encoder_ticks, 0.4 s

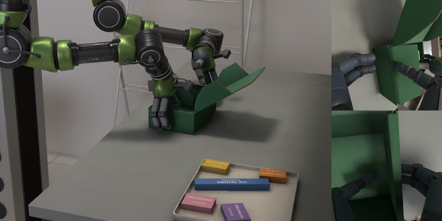R joints -19 -13 107 26 -71 111, 408 -84 8, 16 -14 -98, -17 -98 11, 39, tips 0 -28 129, 12 28 131, -12 28 131. L joints 15 3 79 82 -107 56, 480 110 57, 22 -72 -66, -34 -68 64, 36, tips 0 25 126, 12 -28 130, -12 -27 130. Torso joints 718. Base. Camera 701 -1410 558, -21 91 -35, 97 23 2
1827,1901,3268,2344,1245,3316,39,0,-28,129,12,28,131,-12,28,131,2215,2079,2942,2980,833,2684,36,0,25,126,12,-28,130,-12,-27,130,718,0,0,2048

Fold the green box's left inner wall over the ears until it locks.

1820,1904,3251,2331,1250,3322,52,0,-40,135,12,28,130,-12,28,131,2139,1978,3097,2860,1001,2610,42,0,30,130,12,-29,130,-12,-27,130,717,0,0,2048
